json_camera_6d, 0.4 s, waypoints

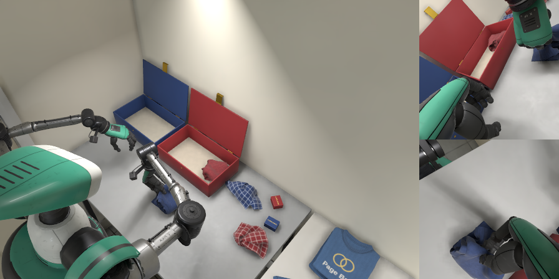R -200 217 1351, 57 74 36, -68 19 71, 2, tips 16 33 126, 23 50 126, 5 51 126, -13 48 122, -28 49 109. L -377 40 1442, 1 68 73, -98 15 -12, 36, tips 15 -21 124, 21 -72 125, 4 -72 125, -12 -72 121, -27 -75 109. Base. Camera 1205, -1 -69 -73
{"right": {"position": [-0.200, 0.217, 1.351], "rotation": [-0.454, 0.650, -0.609, -0.682, 0.186, 0.707], "gripper": 0.002, "thumb": [0.016, 0.033, 0.126], "index": [0.023, 0.050, 0.126], "middle": [0.005, 0.051, 0.126], "ring": [-0.013, 0.048, 0.122], "little": [-0.028, 0.049, 0.109]}, "left": {"position": [-0.377, 0.040, 1.442], "rotation": [0.197, 0.718, -0.667, -0.980, 0.153, -0.125], "gripper": 0.036, "thumb": [0.015, -0.021, 0.124], "index": [0.021, -0.072, 0.125], "middle": [0.004, -0.072, 0.125], "ring": [-0.012, -0.072, 0.121], "little": [-0.027, -0.075, 0.109]}, "base": [0.000, 0.000, 0.000]}

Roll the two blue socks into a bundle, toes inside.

{"right": {"position": [-0.213, 0.222, 1.364], "rotation": [-0.422, 0.667, -0.615, -0.640, 0.262, 0.723], "gripper": 0.000, "thumb": [0.019, 0.067, 0.111], "index": [0.019, 0.033, 0.118], "middle": [0.005, 0.041, 0.121], "ring": [-0.012, 0.047, 0.122], "little": [-0.028, 0.049, 0.109]}, "left": {"position": [-0.377, 0.040, 1.442], "rotation": [0.197, 0.718, -0.667, -0.980, 0.154, -0.125], "gripper": 0.036, "thumb": [0.015, -0.021, 0.125], "index": [0.021, -0.073, 0.125], "middle": [0.004, -0.072, 0.126], "ring": [-0.012, -0.072, 0.121], "little": [-0.027, -0.075, 0.109]}, "base": [0.000, 0.000, 0.000]}
